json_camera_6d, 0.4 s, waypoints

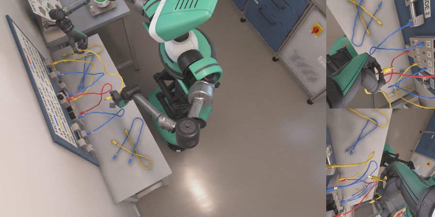R -430 -281 1321, 21 96 19, 37 -26 89, 0, tips 18 38 105, 19 53 107, 7 45 62, -10 43 56, -22 42 51. L -266 -67 1311, -69 -39 61, -18 -72 -67, 0, tips 19 -36 106, 19 -52 107, 7 -45 63, -10 -43 56, -22 -42 51. Base. Camera 2209, -2 -36 -93
{"right": {"position": [-0.430, -0.281, 1.321], "rotation": [-0.905, 0.120, 0.408, 0.368, -0.263, 0.892], "gripper": 0.000, "thumb": [0.018, 0.038, 0.105], "index": [0.019, 0.053, 0.107], "middle": [0.007, 0.045, 0.062], "ring": [-0.010, 0.043, 0.056], "little": [-0.022, 0.042, 0.051]}, "left": {"position": [-0.266, -0.067, 1.311], "rotation": [-0.697, 0.574, -0.429, -0.181, -0.720, -0.670], "gripper": 0.000, "thumb": [0.019, -0.036, 0.106], "index": [0.019, -0.052, 0.107], "middle": [0.007, -0.045, 0.063], "ring": [-0.010, -0.043, 0.056], "little": [-0.022, -0.042, 0.051]}, "base": [0.000, 0.000, 0.000]}

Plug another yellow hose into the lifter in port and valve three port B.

{"right": {"position": [-0.497, -0.306, 1.396], "rotation": [-0.993, 0.114, 0.016, -0.008, -0.208, 0.978], "gripper": 0.000, "thumb": [0.021, 0.059, 0.091], "index": [0.024, 0.033, 0.092], "middle": [0.007, 0.045, 0.063], "ring": [-0.011, 0.042, 0.056], "little": [-0.021, 0.041, 0.052]}, "left": {"position": [-0.276, -0.063, 1.404], "rotation": [-0.672, 0.641, -0.372, -0.248, -0.667, -0.702], "gripper": 0.000, "thumb": [0.021, -0.058, 0.091], "index": [0.024, -0.033, 0.092], "middle": [0.007, -0.045, 0.063], "ring": [-0.010, -0.043, 0.056], "little": [-0.021, -0.041, 0.051]}, "base": [0.000, 0.000, 0.000]}
